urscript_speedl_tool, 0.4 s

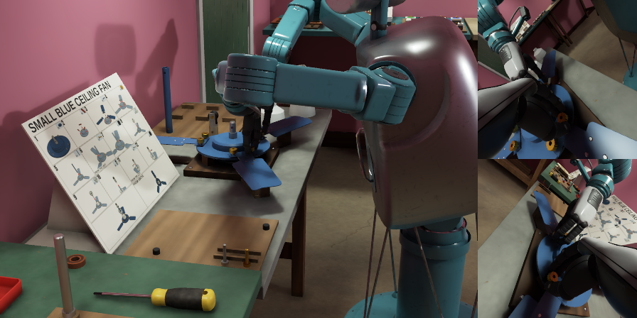R 49 537 1609, 0 100 0, -58 0 -81, 19, tips 15 30 124, 24 64 125, 6 64 125. L 18 538 1492, 0 100 0, -29 0 -96, 20, tips 15 -29 124, 24 -64 125, 7 -64 125. Base. Camera 616, -1 36 93, 100 2 0

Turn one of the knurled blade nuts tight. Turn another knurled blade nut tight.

speedl(in_tool([-0.002, 0.001, -0.001, 0.01, -0.01, -1.13]), a=5) # right
rq_move(203) # right
set_thumb([0.000, 0.000, 0.000]) # right
set_index([0.000, 0.000, 0.000]) # right
set_middle([0.002, 0.001, 0.002]) # right
speedl(in_tool([0.001, 0.000, 0.002, 0.00, 0.01, -1.10]), a=5) # left
rq_move(202) # left
set_thumb([0.000, 0.000, 0.000]) # left
set_index([0.000, 0.000, 0.000]) # left
set_middle([0.000, 0.000, 0.000]) # left
set_base([0.000, 0.000, 0.000])
